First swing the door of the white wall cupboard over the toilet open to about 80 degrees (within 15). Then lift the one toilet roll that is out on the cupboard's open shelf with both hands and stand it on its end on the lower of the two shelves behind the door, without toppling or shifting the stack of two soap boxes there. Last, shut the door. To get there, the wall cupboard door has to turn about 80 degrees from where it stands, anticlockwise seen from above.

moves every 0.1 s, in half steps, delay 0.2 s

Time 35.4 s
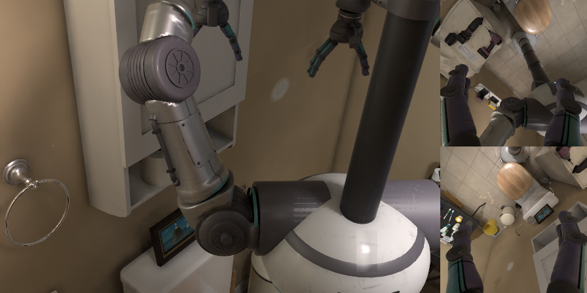C536 R561613458500600500400500493083t500450596i508549597m492549597e602589426 L503604450500600500600500507083t500550596i508451597m492451597e486588404

hold
R500502500 L500502500
R500508500e500510500 L500508500e500510500
R500518500e500520500 L500518500e500520500
R500528498e500530500 L500528498e502530500
R500536498e500538500 L500536498e500538500
R502542500e502542500 L500542500e500542500
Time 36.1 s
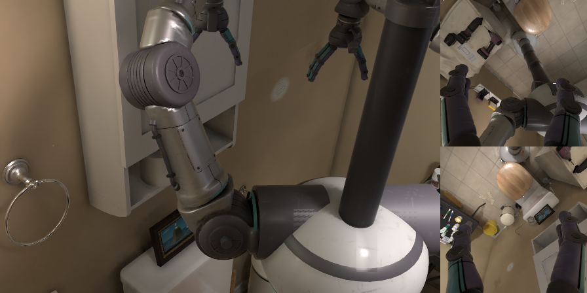C536 R560617458500600500400500493083t500450596i508549597m492549597e602593426 L502608450500600500600500507083t500550596i508451597m492451597e486592404

R502550500e504540500 L500550500e496542498
R500548500e504540500 L502548500e496542496
R500544500e502540500 L502544498e498540498
R500542498e502540500 L500542498e500540498
R500538498e500540500 L500538500e502540500
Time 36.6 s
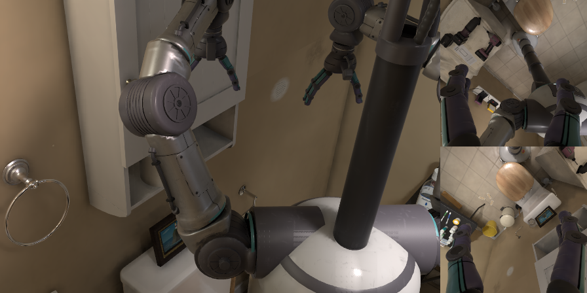C536 R561631458500600500400500493083t500450596i508549597m492549597e603604426 L503622450500600500600500507083t500550596i508451597m492451597e485604404

R500538500e498540500 L500538500e500540502
R500540500e500540500 L500540500e498540500
R500538500e500540500 L500538500e500540500
R500536500e500540500 L500536500e502540500
R500540498e500540500 L502540500e500540500
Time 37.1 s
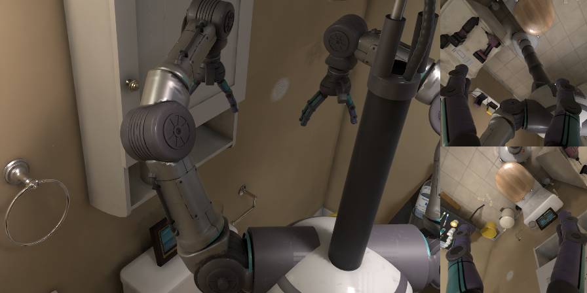C536 R560642458500600500400500493083t500450596i508549597m492549597e603615426 L502633450500600500600500507083t500550596i508451597m492451597e485615404

R502540498e500540500 L502540498e500540500
R502540500e500540500 L500540498e500540500
R500540500e500540500 L500540500e500540500
R500538500e498540500 L500538500e500540500
R500538500e498540500 L500538500e500540500
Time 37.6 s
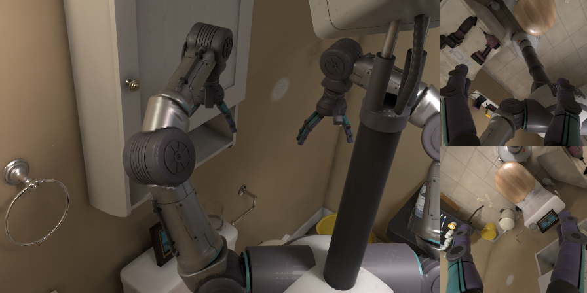C536 R561652458500600500400500493083t500450596i508549597m492549597e603626426 L503644450500600500600500507083t500550596i508451597m492451597e485626404

R500538500e500540500 L500538500e500540500
R500538500e500540500 L500538500e500540500
R500538498e500540500 L500538500e500540500
R500538498e500540500 L500538498e500540500
R500542500e500540500 L500540498e500540498
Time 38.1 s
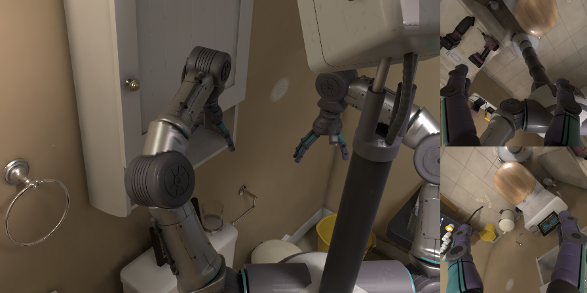C536 R561664458500600500400500493083t500450596i508549597m492549597e603638426 L503655450500600500600500507083t500550596i508451597m492451597e485637404

R500540500e500540500 L500540500e500540500
R500536500e500540500 L500538500e502540502
R500530500e496540498 L500530500e504538504
R500522500e496534498 L502520500e506532503
R500512498e498518500 L502512498e504518502
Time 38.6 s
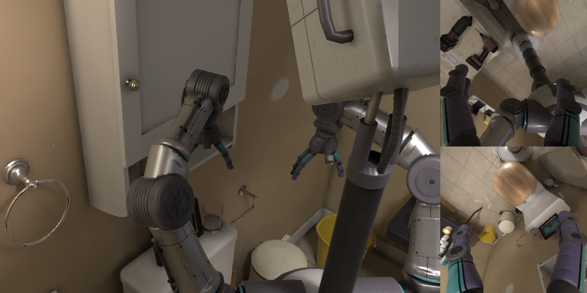C536 R560673458500600500400500493083t500450596i508549597m492549597e602649426 L502665450500600500600500507083t500550596i508451597m492451597e486648404

hold
hold
R495528509501504514500 L491494509507508513500t500499500i500501500m500501500
R492554517505506528500 L484488516513514525500t500495500i500505500m500505500
R492558519505506532500 L486486518513516529500t500492500i500508500m500508500
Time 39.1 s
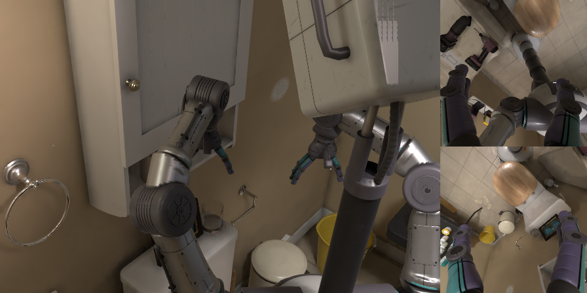C536 R560677458496600500400496494083t500450596i508549597m492549597e604651426 L501666451496600503600504505083t500550596i508451597m492451597e487650404

R490556519505506532500 L484484520515516529500t500490500i500510500m500510500
R490554521505506530500 L480484518515518529500t500494501i500503501m500503501
R490552521505506530500 L480486518515518529500t500485502i500511502m500511502e502500498
R492548521503508532500 L482486518515516529500t500502500i500501500m500501500e496502500
R492546521503508532500 L482486518515516531500t500501499i500502499m500502499e494502499
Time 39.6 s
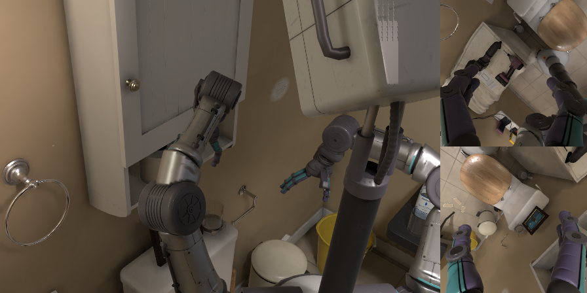C536 R556694465464593507407464499083t500450596i508549597m492549597e616656430 L496661457469593521594534491061t500535598i508463598m492463598e490649404

R494544523505506532500 L482486520515516531500t500503499i500497499m500497499e492502497
R496540522505506532500 L480486518515516529500t500486499i500510500m500510500e490502497
R496536521505508532500 L480486518515518529500t500501499i500500499m500500499e485504495
R498536520505508532500 L480486520515518529500t500496500i500503500m500503500e485506495
R500534522505506532500 L480486520515516529500t500506499i500496499m500496499e484508498
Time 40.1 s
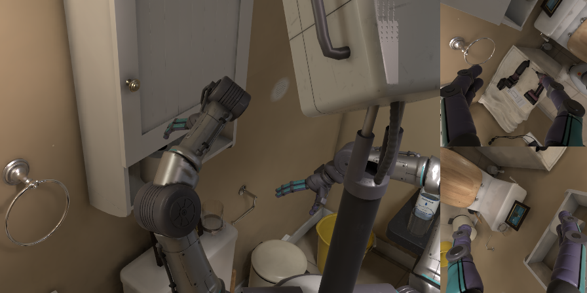C536 R555705470441580513420440503083t500450596i508549597m492549597e626663434 L490657462450578538580558484052t500531597i508468598m492468598e487650403

R502532524505506530500 L480486518515516529500e479508496
R506530523505508530500 L478486520515516529500e478508496
R506530523505506532500 L478486520515516529500t500502500e478510496
R508528523505506532500 L478488520513518529500i500499500m500499500e476514498
R510526523503506532500 L478488520513518529500e468520503
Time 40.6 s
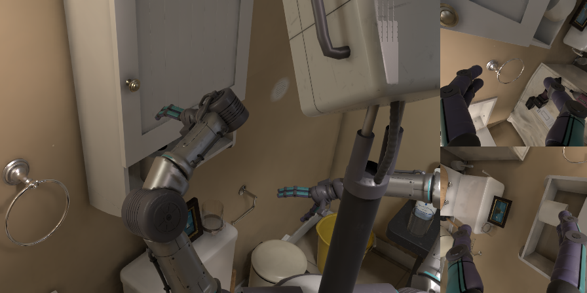C536 R555714478419555521444417504083t500450596i508549597m492549597e634675439 L484653468439554558555582483062t500537596i508464597m492464597e482652402

R514524523503506532500 L478486520515516529500e465526510
R516524522505508530500 L476486521515516529500e463530512
R518522522505508530500 L476486521515516529500e463534512
R520520522505506532500 L476486521515516529500e463536512
R524522522505506532500 L476486523515518529500e463538510
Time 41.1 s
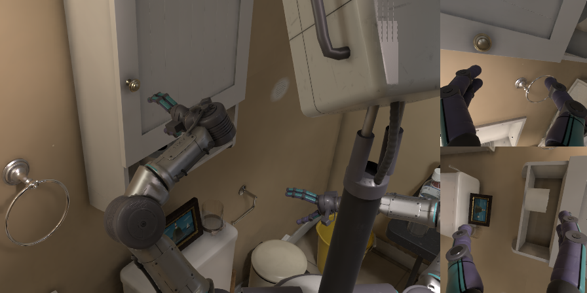C536 R559720483409531528468405504083t500450596i508549597m492549597e643697441 L478649474437530572531594488063t500538596i508463597m492463597e472660405

R528522521505508530500 L476486523515518531500e465540510
R530522521505508530500 L476486521515516531500e469540507
R530520519503506530500 L476488519515514527500
R519512512502504520500 L485492512510510515500
R506504503 L496498504503504506500
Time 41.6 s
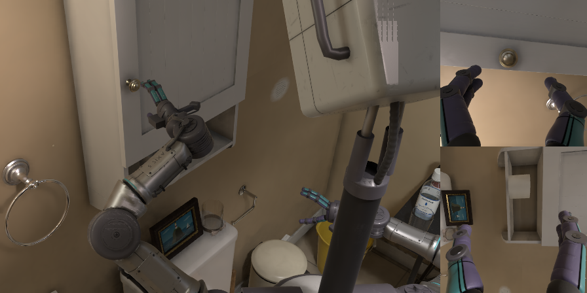C536 R567725490406501535499400501083t500450596i508549597m492549597e646721435 L471645481446501584501600500063t500538596i508463597m492463597e463670406

L500500500
hold
L498500502t500498500i500502500m500502500
L490498517500498500500t500494500i500505500m500505500
L479498532t500491500i500509500m500509500
L478500536500496500500t500490500i500511500m500511500
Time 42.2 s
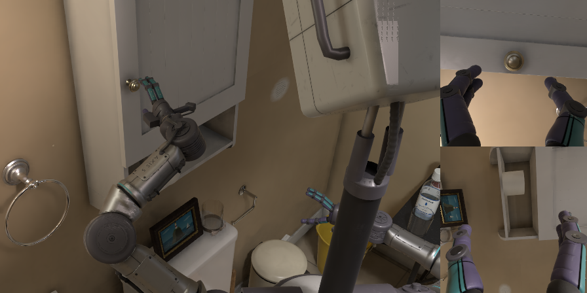C536 R567725490407500536500400500083t500450596i508549597m492549597e645724434 L470644482447500585500600500062t500537596i508464597m492464597e463670407

L479498532t500492500i500512500m500512500
L484498524500498500500i500512500m500512500
L488500517t500496500i500512500m500512500
L491500513t500495500i500511500m500511500
L495498509500498500500t500492500i500505500m500505500
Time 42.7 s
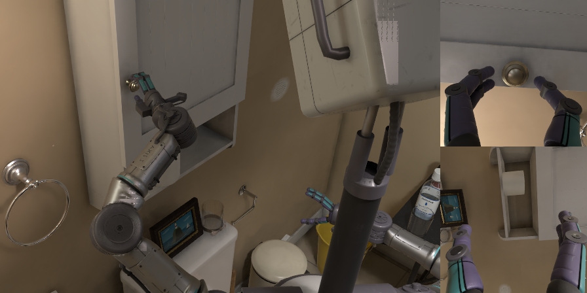C536 R567725490407500536500400500083t500450596i508549597m492549597e645724434 L465644490444500583499600500035t500526596i508479597m492479597e465670411

L496500504t500490500i500500499m500504500
Lt500497499i500503499m500503499
Lt500487495i500514495m500513495
Lt500477488i500523490m500521490
Lt500471483i500526487m500524487
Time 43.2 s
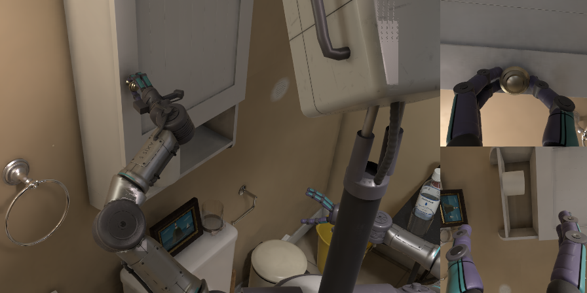C536 R567725490407500536500400500083t500450596i508549597m492549597e645724434 L464644492444500583499600500022t500519596i508485597m492487597e466670412

L502498498t500473484m500521489
Lt500476485i500523488m500516492
Lt500477486i500521489m500515493
Lt500477487i500520490m500514494
Lt500478488i500519490
Lt500479489m500513495
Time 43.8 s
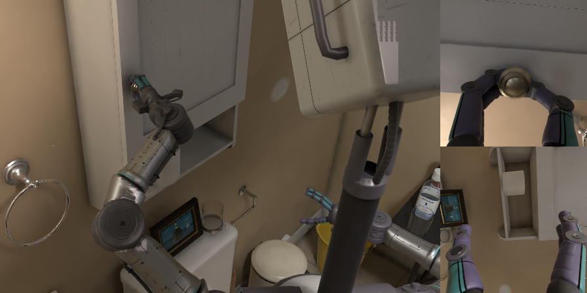C536 R567725490407500536500400500083t500450596i508549597m492549597e645724434 L463644492443500582499600500010t500514594i508491596m492495594e466670412

Lt500480489i500518490m500512495
Lt500480490m500511496
Li500517491m500510497
L508498495t500481491
L513498489m500509497
L524498483500500500500t500482491i500517491
L538498474500496498500t500483492i500516492m500507498
L551498467500496500500t500484493
L566498461500494500500i500515492m500506499
L578498458500492498500m500505499e524474504
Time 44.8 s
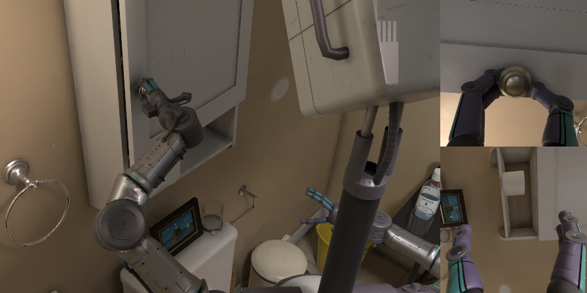C536 R567725490407500536500400500083t500450596i508549597m492549597e645724434 L472644486441499580499600500010t500514595i508491596m492495594e467667411

L586498459500492500500t500486494i500514493m500503501e535470510
R502500500 L591500463498492500500t500485493i500515492m500503500
L589500469498492500500m500503501
L582500474500492500500
L566500481500494498500
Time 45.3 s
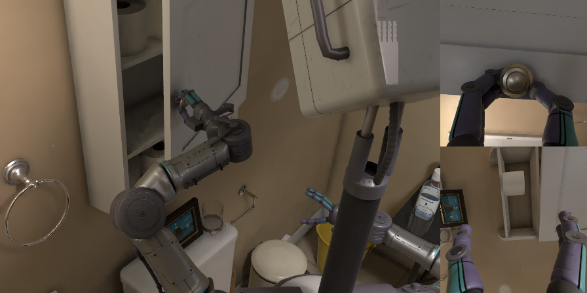C536 R567725490407500536500400500083t500450596i508549597m492549597e645724434 L493644476434499575499600500009t500514595i508491596m492495593e478659413

L549500489
L528500495i500516491m500502502
hold
Lm500500503
hold
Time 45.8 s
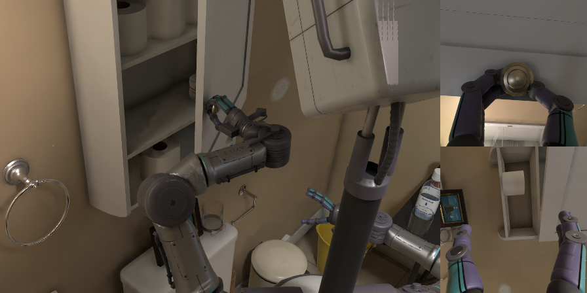C536 R567725490407500536500400500083t500450596i508549597m492549597e645724434 L504644473432500573500600500009t500514594i508491596m492496593e486654414

Lt500489496i500512494
L504500500t500496499i500504498m500500501
L508500499500504500500t500501500i500499500m500500501
L510500499500506500500m500499500
L510500499500506500500
L512500495500508500500t500500499i500500499m500498500
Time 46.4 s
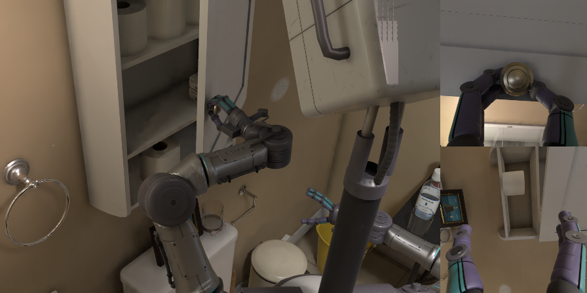C536 R567725490407500536500400500083t500450596i508549597m492549597e645724434 L506644473433500575500600500013t500516595i508488597m492496593e487654414

L513500491500512500500t500503500i500498499m500496501
L516500480500518500500t500508500i500492499m500487503e485504493
L519500470500524500500t500512501i500486499m500478504e477506488
L514500462500530500500t500513501i500482499m500472503e468510479
L504502459500532500500t500513501m500480502
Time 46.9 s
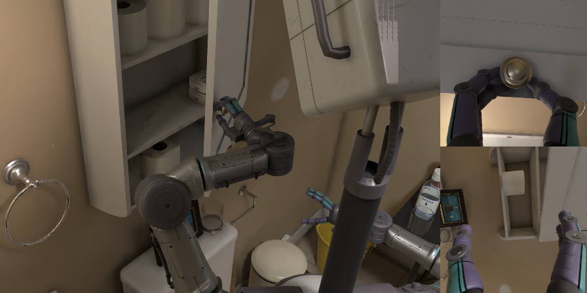C536 R567725490407500536500400500083t500450596i508549597m492549597e645724434 L510644469445500583499600500028t500522595i508481597m492485595e484655412

L484508463500534498500t500513500i500488500m500487500
L463514470498536498500t500512500i500491500m500491500e419556474
L440520482498536500500t500509500i500492500m500493500e409582479
L425526498500536500500t500505500i500495500
L427528514500538500500t500501500
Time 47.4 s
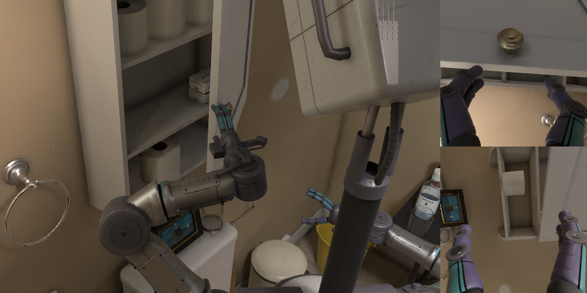C536 R567725490407500536500400500083t500450596i508549597m492549597e645724434 L504647461475501597500600499067t500541596i508462596m492462597e465667405

L439528528500538500500t500499500
L460528542500536500500
L485528552500536500500
L507522552502534500500
L523518546502532500500
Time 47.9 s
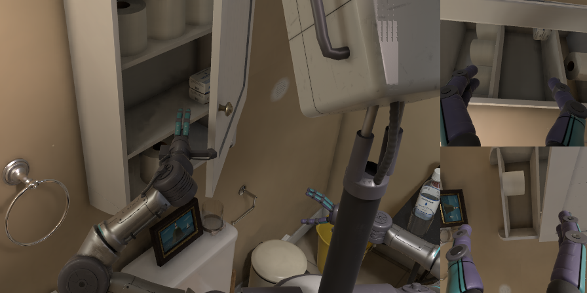C536 R567725490407500536500400500083t500450596i508549597m492549597e645724434 L491655469511501599500600500070t500541596i508460596m492460597e453688398

L538516534500530500500
L546512519500528500500
L557506504500520500500
L568502493500512500500
L579500486500510500500
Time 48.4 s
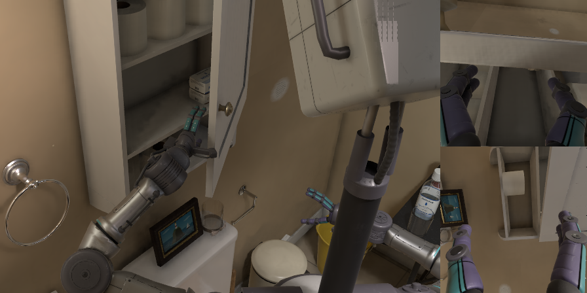C536 R567725490407500536500400500083t500450596i508549597m492549597e645724434 L502659477536500593500600500070t500541596i508460596m492460597e454687402

L587498487500512500500
L592498491500514500500
L596500494500514500500
L598500498500514500500
L601500504500514500500
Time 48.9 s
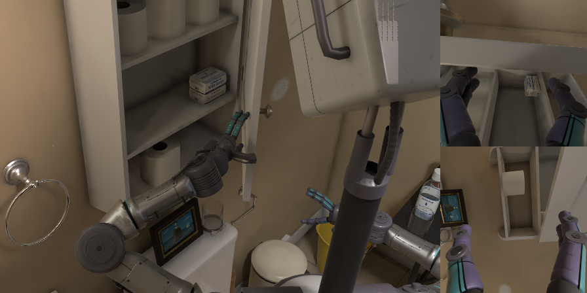C536 R567725490407500536500400500083t500450596i508549597m492549597e645724434 L529659475548500588500600500070t500541596i508460596m492460597e460678412

L602500512500514500500
L600498516500514500500
L599500522500514500500
L597500526500514500500
L594500533500514500500
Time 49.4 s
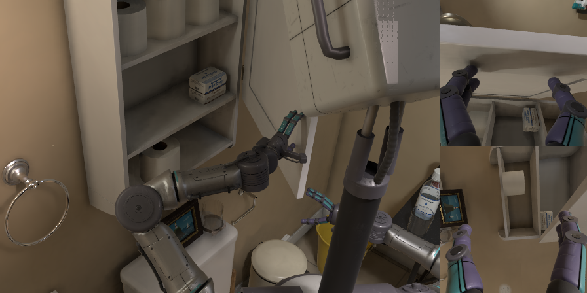C536 R567725490407500536500400500083t500450596i508549597m492549597e645724434 L557659479559500581500600500070t500541596i508459596m492460597e478669427

L588500535500514500500
L578500534500514500500
L566498533502512500500
L553498529502508500500
L543500524500506500500
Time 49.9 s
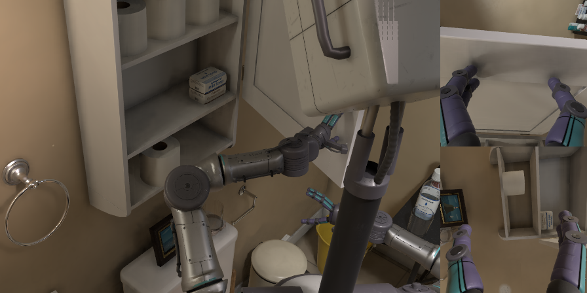C536 R567725490407500536500400500083t500450596i508549597m492549597e645724434 L578659488568500573500600500070t500541596i508459596m492460597e497668437

L532500519500506500500
L522498514
L509498507
hold
hold
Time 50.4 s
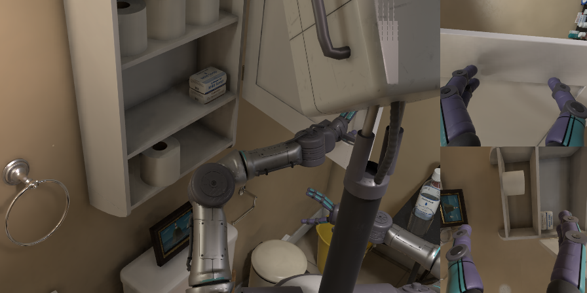C536 R567725490407500536500400500083t500450596i508549597m492549597e645724434 L586659493571500571500600500070t500541596i508459596m492460597e506669439

L500500500
hold
hold
L500502498498502498500
L497506494494508497500
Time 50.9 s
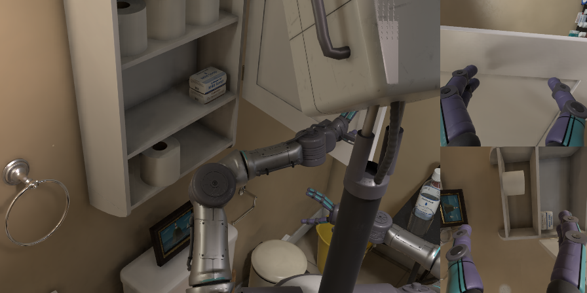C536 R567725490407500536500400500083t500450596i508549597m492549597e645724434 L586659493571500571500600500070t500541596i508459596m492460597e506669439

L497512490489516495500e484512506
L495518486485522493500e479516508
L492520483481526488500e471518507
L488516477478532480500e465520508
L479510474477536470500e458524506
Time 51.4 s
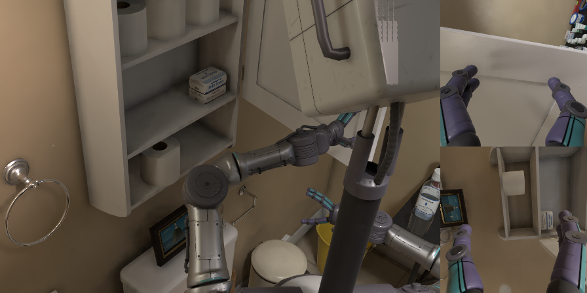C536 R567725490407500536500400500083t500450596i508549597m492549597e645724434 L585663490581503558505599488070t500541596i508459596m492460597e501672441

L467498475478534460500
L452484481477528448500e450532499
L435474491478520438500e447536497
L414470509477508430500e447536493
L392472527476492424500e447542491
